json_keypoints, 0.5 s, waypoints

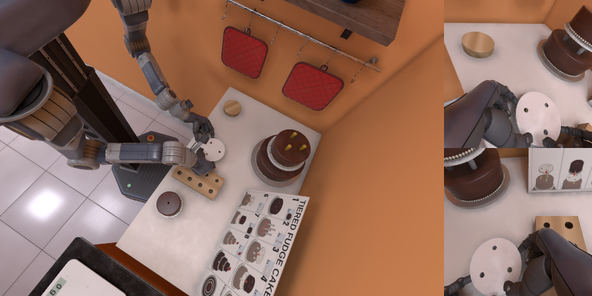R 402 -49 47, -4 65 -76, 79 -44 -42, 37, tips 15 12 124, 15 84 125, 6 44 74, -10 41 66, -21 40 59. L 374 29 41, 50 -64 -58, -57 -75 33, 37, tips 15 -12 125, 15 -84 125, 6 -43 74, -10 -40 66, -21 -39 59. Base. Camera 461 -346 851, -1 40 -92, 96 25 10
{"right": {"points": [407.0, -127.4, 138.1, 379.7, -36.8, 59.0, 424.8, -61.9, 35.1], "thumb": [14.9, 11.9, 124.3], "index": [14.6, 84.0, 125.0], "middle": [6.4, 43.6, 73.9], "ring": [-10.1, 40.5, 66.1], "little": [-21.1, 39.6, 59.4]}, "left": {"points": [314.5, 106.4, 111.4, 358.0, 8.2, 50.8, 390.5, 50.6, 31.9], "thumb": [15.4, -11.9, 124.6], "index": [14.8, -83.8, 125.1], "middle": [6.3, -43.4, 73.8], "ring": [-9.9, -39.9, 65.8], "little": [-21.4, -39.2, 59.4]}, "base": [0.0, 0.0, 0.000]}

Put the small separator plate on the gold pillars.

{"right": {"points": [406.2, -124.1, 137.9, 379.7, -34.1, 58.4, 422.2, -57.4, 35.8], "thumb": [14.9, 11.7, 124.3], "index": [16.3, 77.0, 125.7], "middle": [6.4, 43.9, 73.7], "ring": [-10.2, 40.2, 65.4], "little": [-21.4, 39.5, 58.7]}, "left": {"points": [315.3, 103.3, 111.6, 359.2, 5.7, 50.9, 390.3, 45.8, 32.9], "thumb": [15.3, -12.0, 124.6], "index": [15.8, -77.8, 125.8], "middle": [6.3, -43.4, 74.6], "ring": [-9.9, -39.9, 65.6], "little": [-21.1, -39.2, 59.4]}}
